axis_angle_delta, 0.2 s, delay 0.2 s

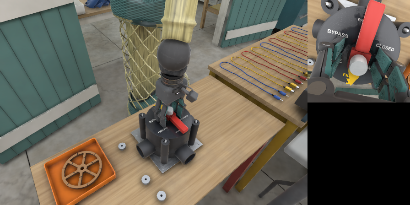R 521 -614 159, 1 -1 -100, -26 -97 1, 62. Camera 749 -975 645, -45 55 -71, 77 63 0

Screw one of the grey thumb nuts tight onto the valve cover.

position: -0.4 0.8 5.8; rotation: 0.20 0.56 0.80 0.6; gripper: 5.9
